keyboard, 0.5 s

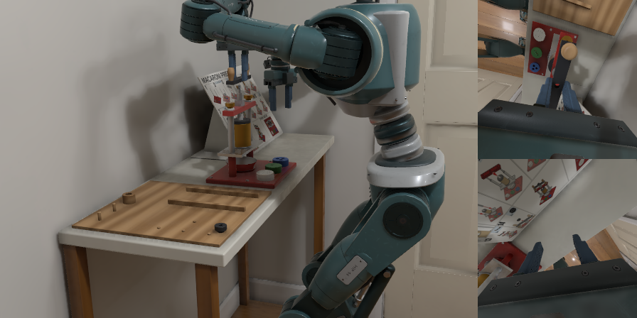R 130 303 1795, 0 100 0, 76 0 65, 59. L -5 172 1526, 0 100 0, -94 0 33, 22. Base. Camera 455, -1 26 97, 100 3 0

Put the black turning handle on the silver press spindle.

L> a1 f14 x21
